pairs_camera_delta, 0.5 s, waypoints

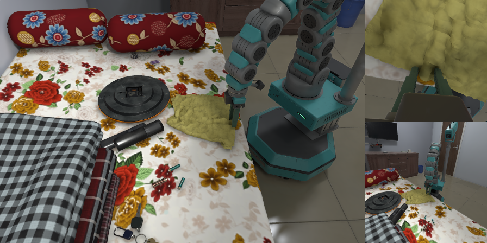R 189 -3 1069, 2 71 70, -14 -70 70, 28. Camera 771, -1 -71 -70

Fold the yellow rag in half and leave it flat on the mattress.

position x=-1 y=+4 z=+5 rotation rx=-0.2 ry=+0.3 rz=+1.0
